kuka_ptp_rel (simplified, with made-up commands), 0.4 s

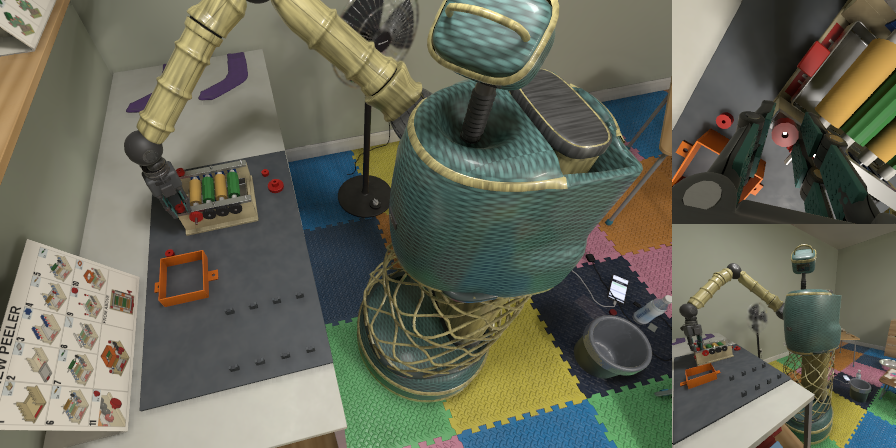R joints 137 21 19 98 -39 -50 96, 779 -239 131, 0 0 -100, -93 -37 0, 30. Torso joints 554. Base. Camera 434 568 1012, -9 -58 -81, -98 20 -4

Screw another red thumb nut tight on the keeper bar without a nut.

PTP_REL {A1 -3.81, A2 7.53, A3 9.47, A4 0.12, A5 -11.90, A6 -6.19, A7 -43.20}
